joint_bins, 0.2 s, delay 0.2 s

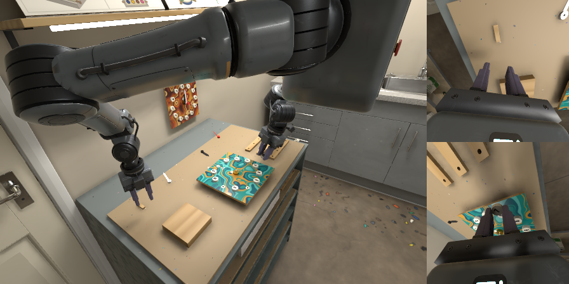R joints 27 45 -81 129 -60 -70 71, 227 -122 96, 27 10 -96, -93 29 -23, 23. L joints 83 50 -121 92 -54 -6 -69, 451 338 104, 0 0 -100, -36 -93 0, 36. Torso joints 769. Base. Camera -86 584 633, 55 -66 -52, -79 -61 -7

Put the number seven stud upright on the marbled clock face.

160 112 96 125 113 141 162 0 129 129 128 129 127 128 128 98 126 128 128 128
